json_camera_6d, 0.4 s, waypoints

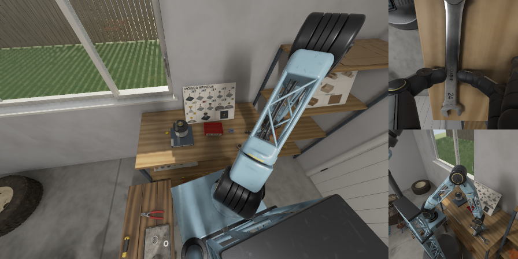R 460 109 975, 0 60 80, -12 -79 60, 17, tips 0 -24 159, 30 112 167, 0 16 161, -30 112 167. Camera 855, 0 -60 -80
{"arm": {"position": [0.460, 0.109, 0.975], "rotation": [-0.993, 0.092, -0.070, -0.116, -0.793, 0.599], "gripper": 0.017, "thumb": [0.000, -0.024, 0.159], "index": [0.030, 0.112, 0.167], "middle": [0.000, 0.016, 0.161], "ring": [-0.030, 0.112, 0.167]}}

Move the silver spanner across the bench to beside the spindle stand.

{"arm": {"position": [0.459, 0.108, 0.971], "rotation": [-0.993, 0.092, -0.069, -0.115, -0.791, 0.601], "gripper": 0.002, "thumb": [0.000, -0.014, 0.153], "index": [0.030, 0.105, 0.172], "middle": [0.000, 0.000, 0.152], "ring": [-0.030, 0.100, 0.174]}}
